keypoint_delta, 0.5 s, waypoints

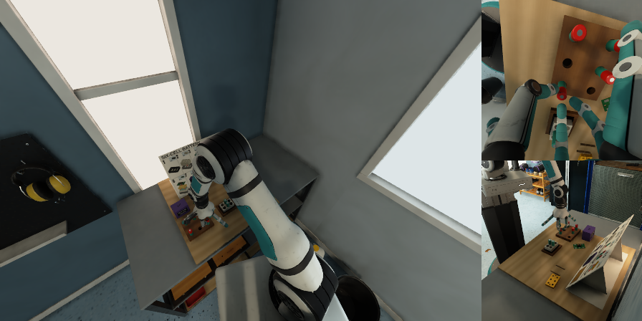R -182 849 414, 0 100 0, 8 0 100, 27, tips 0 -21 147, 113 -37 129, 13 18 147, -12 17 147, -113 -37 129. Base. Camera 1739, 0 70 71, 100 0 0

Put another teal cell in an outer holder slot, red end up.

R501508500502500525498500474t500511497i499500500m495492497r505492497l500501500 B500500500
